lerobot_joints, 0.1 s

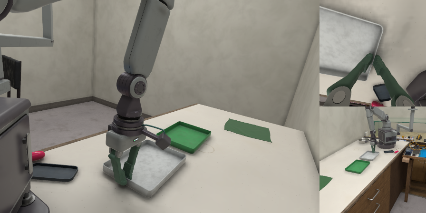R joints -32 59 136 0 -15 77, 235 149 22, -1 0 -100, -70 -71 0, 2. Camera 194 -232 315, 25 92 -28, 97 -23 13
{"j1.pos": -32.4, "j2.pos": 59.5, "j3.pos": 136.0, "j4.pos": -0.3, "j5.pos": -15.2, "j6.pos": 77.4, "grip.pos": 2}

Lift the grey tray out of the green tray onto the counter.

{"j1.pos": -32.4, "j2.pos": 60.0, "j3.pos": 135.8, "j4.pos": -0.1, "j5.pos": -15.5, "j6.pos": 77.3, "grip.pos": 0}
